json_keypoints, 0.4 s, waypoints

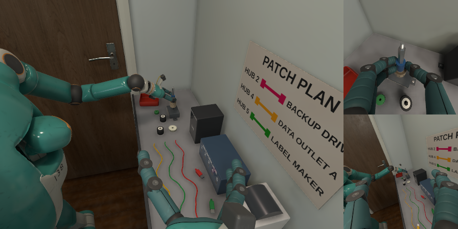R 404 -260 1166, 32 94 -7, 91 -33 -25, 126, tips 0 -75 146, 12 74 147, -12 74 147. L 613 354 869, 77 17 -61, 21 -98 -1, 15, tips 0 17 146, 12 -15 147, -12 -16 147. Base. Camera 309 -419 1411, 29 73 -62, 93 -36 0
{"right": {"points": [365.5, -373.0, 1174.3, 337.5, -235.6, 1183.7, 470.7, -283.7, 1147.8], "thumb": [0.0, -74.9, 145.6], "index": [11.5, 73.6, 146.7], "middle": [-11.5, 73.6, 146.7]}, "left": {"points": [520.2, 333.4, 942.5, 616.8, 336.9, 869.2, 609.3, 371.2, 869.5], "thumb": [0.0, 16.5, 146.1], "index": [11.5, -15.5, 147.4], "middle": [-11.5, -15.7, 146.6]}, "base": [0.0, 0.0, 0.000]}

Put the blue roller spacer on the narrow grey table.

{"right": {"points": [365.6, -372.9, 1174.3, 337.6, -235.5, 1183.7, 470.8, -283.7, 1147.7]}, "left": {"points": [520.0, 333.5, 969.6, 615.0, 344.4, 896.3, 610.7, 364.0, 896.4], "thumb": [0.0, 7.4, 142.5], "index": [11.5, -8.7, 145.1], "middle": [-11.5, -11.6, 145.4]}, "base": [0.0, 0.1, 0.000]}
